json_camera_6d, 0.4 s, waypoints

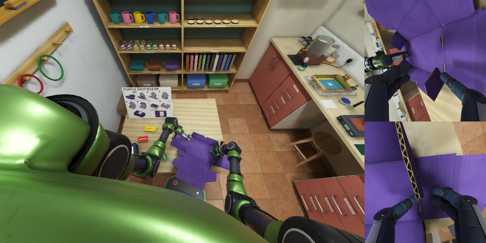R 268 276 991, 0 54 84, 91 34 -22, 20, tips 0 -18 142, 12 22 144, -12 17 145. L 51 143 996, 71 62 34, -43 -1 90, 59, tips 0 39 145, 12 -38 146, -12 -37 146. Base. Camera 1812, 0 -50 -86
{"right": {"position": [0.268, 0.276, 0.991], "rotation": [0.405, -0.769, 0.494, 0.914, 0.340, -0.220], "gripper": 0.020, "thumb": [0.000, -0.018, 0.142], "index": [0.012, 0.022, 0.144], "middle": [-0.012, 0.017, 0.145]}, "left": {"position": [0.051, 0.143, 0.996], "rotation": [-0.559, 0.787, -0.260, -0.430, -0.007, 0.903], "gripper": 0.059, "thumb": [0.000, 0.039, 0.145], "index": [0.012, -0.038, 0.146], "middle": [-0.012, -0.037, 0.146]}, "base": [0.000, 0.000, 0.000]}

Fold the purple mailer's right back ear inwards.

{"right": {"position": [0.267, 0.284, 0.999], "rotation": [0.402, -0.762, 0.509, 0.916, 0.338, -0.217], "gripper": 0.030, "thumb": [0.000, -0.024, 0.145], "index": [0.012, 0.023, 0.147], "middle": [-0.012, 0.022, 0.147]}, "left": {"position": [-0.038, 0.192, 0.983], "rotation": [-0.710, 0.603, -0.364, -0.372, 0.118, 0.921], "gripper": 0.060, "thumb": [0.000, 0.039, 0.146], "index": [0.012, -0.037, 0.147], "middle": [-0.012, -0.037, 0.147]}, "base": [0.000, 0.000, 0.000]}
